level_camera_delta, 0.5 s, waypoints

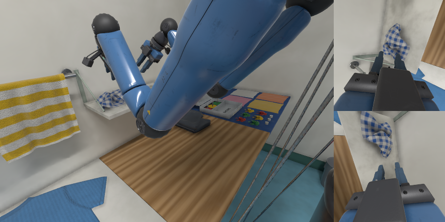R -137 110 795, -67 71 21, -56 -67 50, 32. L -242 110 678, -28 71 65, 56 67 -50, 34. Base. Camera 1408, -3 41 91, 100 6 0

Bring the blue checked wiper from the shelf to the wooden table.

R502500502500500500500 L502500502500500500500 B500527500
